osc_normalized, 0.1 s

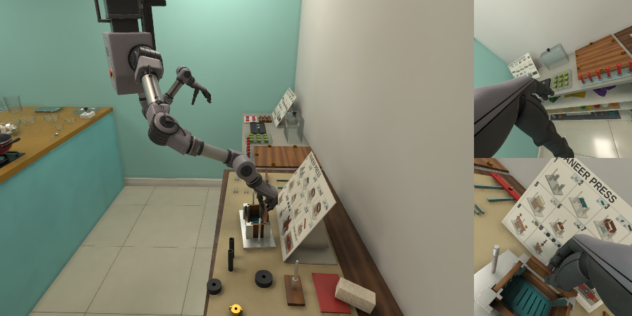R 359 -664 113, -4 3 -100, 96 -29 -4, 3, tips 14 37 125, 21 56 125, 5 54 125, -12 43 56, -28 40 51. L 449 280 335, 0 0 -100, -100 0 0, 96, tips 15 12 123, 26 -105 124, 5 -106 125, -16 -106 122, -40 -102 103. Base. Camera -202 -1493 788, 42 81 -41, 89 -46 0

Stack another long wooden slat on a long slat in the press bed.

[0.002, -0.001, -0.005, 0.003, -0.006, -0.002, 1.00, 0.000, 0.000, 0.000, 0.000, 0.000, 0.000, 0.000, 0.000, 0.000, 0.000, 0.000, 0.000, 0.000, 0.000, 0.000, 0.000, 0.000, 0.000, 0.000, 0.000, 0.000, -1.00, 0.000, 0.000, 0.000, 0.000, 0.000, 0.000, 0.000, 0.000, 0.000, 0.000, 0.000, 0.000, 0.000, 0.000, 0.000, 0.000, 0.000, 0.000]
